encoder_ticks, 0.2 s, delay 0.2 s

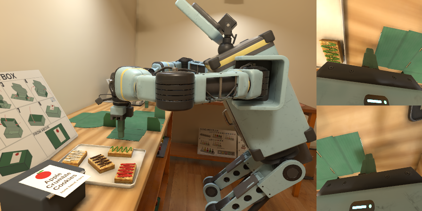R joints 130 48 -107 97 -85 79 -133, 539 -277 33, -1 -1 -100, 1 -100 1, 0. L joints 117 48 -90 99 87 -88 52, 531 256 33, -1 0 -100, 0 -100 0, 0. Torso joints 358. Base. Camera 287 994 326, 13 -97 -22, -99 -15 5
3523,2591,825,3151,1079,2952,537,0,3379,2589,1024,3176,3043,1045,2637,0,358,0,0,2048

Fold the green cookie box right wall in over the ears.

3489,2582,816,3139,1057,2921,537,0,3354,2572,1006,3170,3022,1076,2652,0,361,0,0,2048
